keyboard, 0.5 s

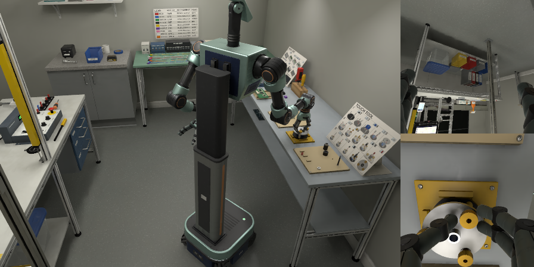R 675 1036 1649, 0 100 0, -98 1 -20, 24, tips 0 -21 145, 12 20 146, -12 20 146. L -103 1083 1639, -60 65 -47, 62 0 -79, 126, tips 0 75 145, 12 -74 147, -12 -74 147. Base. Camera 1964, 0 54 84, 100 1 0

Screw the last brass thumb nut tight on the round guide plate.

R> w1 q18 x10 thumb 0 7 0 index 0 -5 0 middle 0 -4 0
